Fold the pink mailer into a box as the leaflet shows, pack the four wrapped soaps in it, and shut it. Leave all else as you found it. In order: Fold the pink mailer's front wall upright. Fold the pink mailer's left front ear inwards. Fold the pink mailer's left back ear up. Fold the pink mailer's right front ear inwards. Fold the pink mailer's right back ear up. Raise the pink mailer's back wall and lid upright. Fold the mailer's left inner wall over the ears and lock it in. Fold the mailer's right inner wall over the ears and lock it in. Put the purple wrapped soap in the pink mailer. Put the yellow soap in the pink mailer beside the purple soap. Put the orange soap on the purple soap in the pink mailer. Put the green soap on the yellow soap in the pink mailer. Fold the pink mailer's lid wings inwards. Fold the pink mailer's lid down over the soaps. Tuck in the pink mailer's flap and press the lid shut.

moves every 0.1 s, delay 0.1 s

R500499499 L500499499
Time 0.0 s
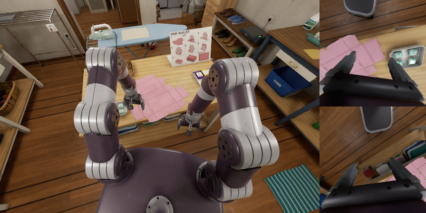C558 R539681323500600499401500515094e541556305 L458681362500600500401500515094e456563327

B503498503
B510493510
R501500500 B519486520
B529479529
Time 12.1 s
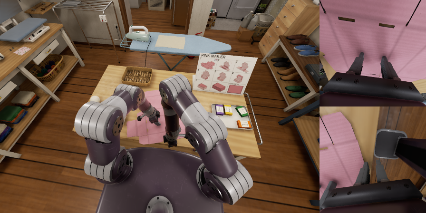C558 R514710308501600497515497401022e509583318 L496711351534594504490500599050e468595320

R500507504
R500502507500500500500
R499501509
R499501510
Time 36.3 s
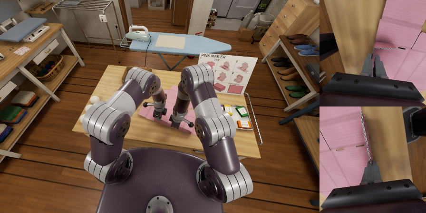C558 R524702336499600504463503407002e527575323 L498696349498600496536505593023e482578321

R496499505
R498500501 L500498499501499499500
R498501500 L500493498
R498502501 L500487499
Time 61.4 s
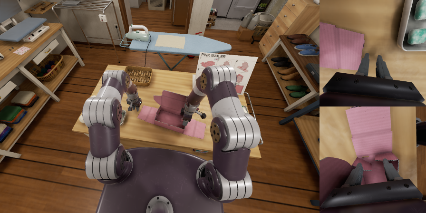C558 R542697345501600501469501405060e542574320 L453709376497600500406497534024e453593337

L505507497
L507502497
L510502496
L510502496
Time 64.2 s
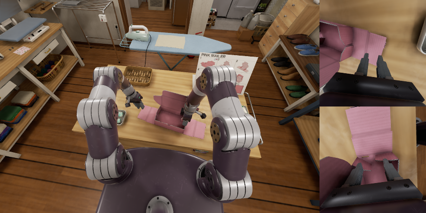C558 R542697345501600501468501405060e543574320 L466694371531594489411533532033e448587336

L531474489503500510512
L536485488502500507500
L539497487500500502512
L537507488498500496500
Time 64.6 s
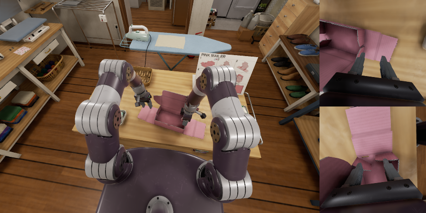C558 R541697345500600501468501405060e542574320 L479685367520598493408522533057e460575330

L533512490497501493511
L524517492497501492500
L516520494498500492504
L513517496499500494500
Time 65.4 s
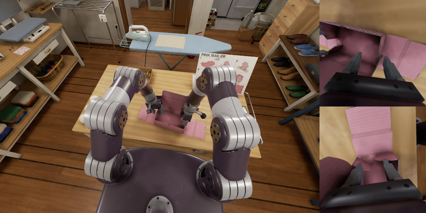C558 R542697345500600501468501405060e542574320 L498696360530595489411532532054e469584331

L502516498504500514496
L499518500505501517500
L497517501506500517492
L494513502506500517500
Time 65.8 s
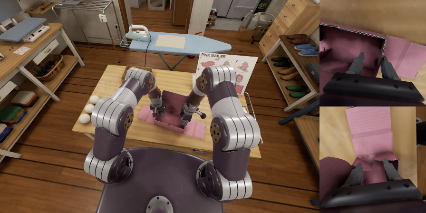C558 R542697345500600501468501405060e542574320 L498703360509599496406510534043e477585331

L493510502506500516492
L492504504505500512500
L493501503503500507489
L493499503501500503500
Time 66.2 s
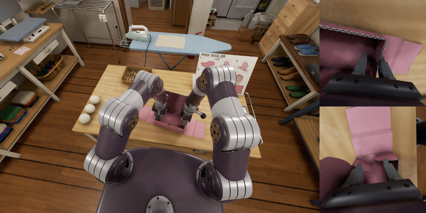C558 R541697345500600501468501405060e542574320 L496706361491600503406491534035e485588330

L494500502500500501491
L496502501
L498504500
L499504500
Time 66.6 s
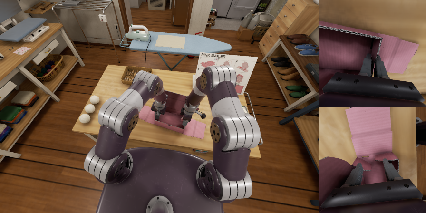C558 R542697345500600501468501405060e542574320 L494707361488599504407488533015e484589330

L499504500
L499503500
hold
hold
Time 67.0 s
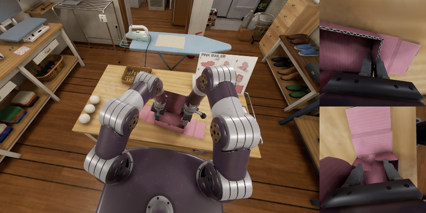C558 R541697345500600501468501405060e542574320 L493708362488599504407488533015e484590330

hold
L500496500500500500508
L500491500
L500475500
L498461500
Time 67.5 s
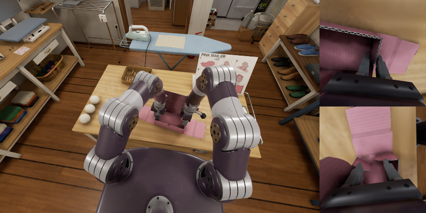C558 R541697345500600501468501405060e542574320 L493706362488599504407488533023e484589330

L488460504499500499500
L475469508499500497496
L463482512498500495500
L456493514498500495500
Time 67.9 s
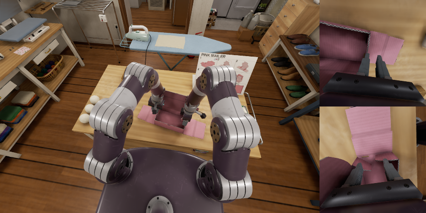C558 R541697345500600501468501405060e542574320 L488691364491599504406490533019e478576328

L454500516498500495500
L455506515498500495490
L459518513
L465529511500500499493
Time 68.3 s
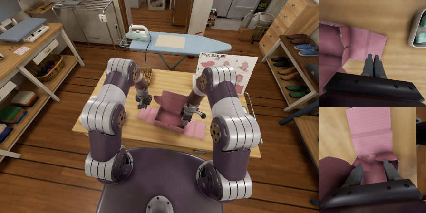C558 R542697345500600501468501405060e543574320 L470691370499600500406499534007e463576332

L474530509
L482526506
L489516504
L495508502
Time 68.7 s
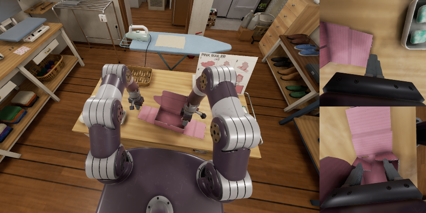C558 R542697345501600501468501405060e543574320 L458702374500600500406501534000e455586338

L499503500
L500501499
hold
hold
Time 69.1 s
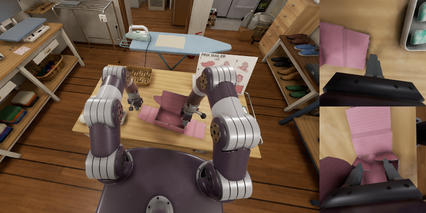C558 R542697345500600501468501405060e542574320 L456705375500600500406500534000e455588338

L501509499500501500500
L502517498
L503516498
L503510498
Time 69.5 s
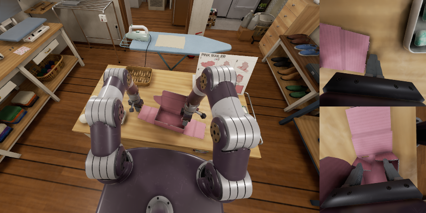C558 R542697345501600501468501405060e542574320 L457709374500600500406500535000e455591339

L504504498
L505501498
L505499498499500498500
L505499498498500495500
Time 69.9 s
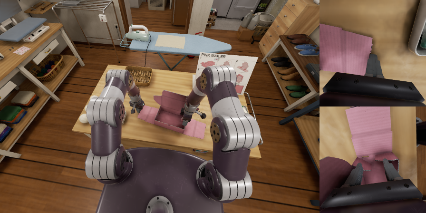C558 R542697345500600501468501405060e542574320 L459711374500600500406500535000e456594340

L503499499497500491500
L502499499496500487500
L502497499495500485500
L502495499495500484500
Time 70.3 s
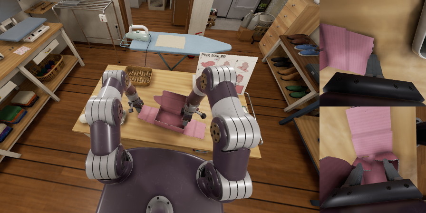C558 R542697345501600501468501405060e543574320 L460711373515599494407516534000e452595340

L503494499495500485500
L504492499496500487500
L505489498497500490500
L506488498498499494500
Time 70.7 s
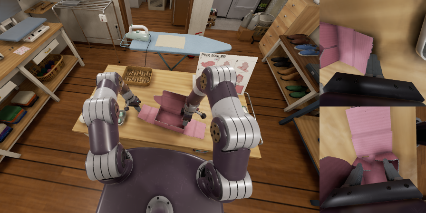C558 R542697345501600501468501405060e543574320 L461708373535593487413537533000e445598341

L505492498
hold
L502499499500500500500
hold
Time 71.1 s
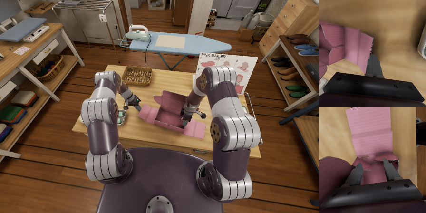C558 R542697345501600501468501405060e543574320 L462705373538591486414540532000e444596340

hold
L503494499
L506486498
L510481496
L513480495
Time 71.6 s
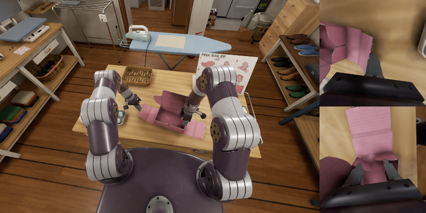C558 R542697345501600501468501405060e543574320 L462703372538591486414541532000e444594340

L514480495500500502500
L514482495501500504510
L514484495502500506506
L514484495502500508510
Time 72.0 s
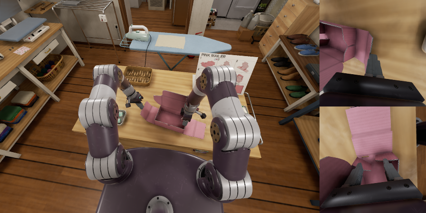C558 R542697345501600501468501405060e543574320 L468694370536593487413538532007e449585337

L516481494503500510500
L520480493503500510530
L528488491502500507500
L534498489501500502516
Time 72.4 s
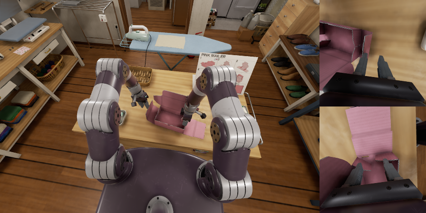C558 R542697345501600501468501405060e543574320 L475686368523597491409525534041e457575332

L537507487499500496500
L538513488497500493512
L527517491497500492500
L517519494498500493505
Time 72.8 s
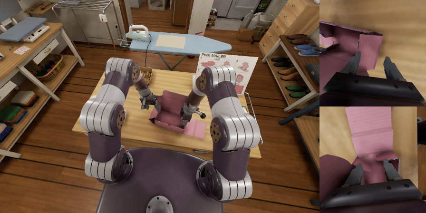C558 R541697345500600501468501405059e543574320 L489688362525596490410527533068e466575331

L513517494499500495500
L514512495499500497490
L515510494500500500500
L517510493501500504489
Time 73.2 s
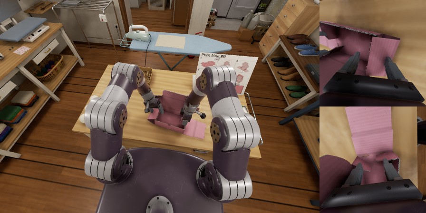C558 R542697345500600501468501405060e543574320 L495694360531594488412533533065e468581332

L515517493502500509500
L512525494503500512495
R503501501500500500500 L503500501500500500500
L502498501498500494503
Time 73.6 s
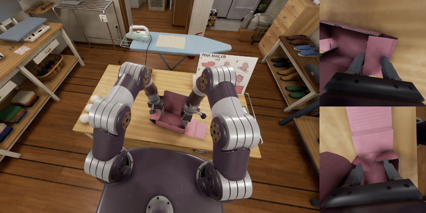C557 R543697346501600502468502405060e544574321 L498696361516599495407516534052e477579332

R500501502500500501500
hold
hold
R499502499
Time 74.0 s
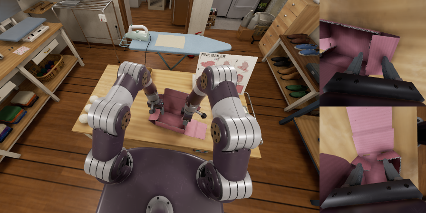C558 R542696345501600502468502405060e543573319 L497695360520598494408521534055e473579330

hold
hold
R499504499
R499505499500500500495 L500498499500500500493
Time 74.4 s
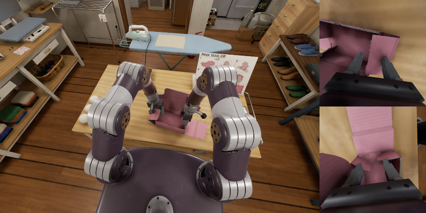C558 R542696345501600502468502405060e543573319 L497695360520598493408521534055e473579331

R499507498 L496485500
R499509497 L490471501500500501474
R499509496 L478468505
R499510495 L465474509499500500485
